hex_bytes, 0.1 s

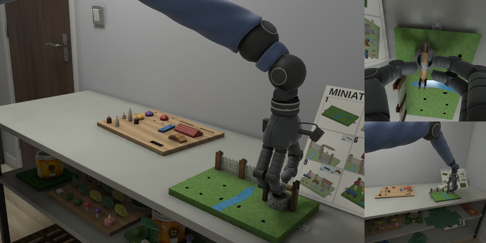R 236 404 811, 5 100 4, -67 7 -74, 24, tips 0 -24 159, 15 22 160, -15 22 160. Base. Camera 475, 1 30 95, 100 -2 0

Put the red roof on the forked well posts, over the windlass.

7F67F57CE800800800D468007CA800800835801800835801800800800
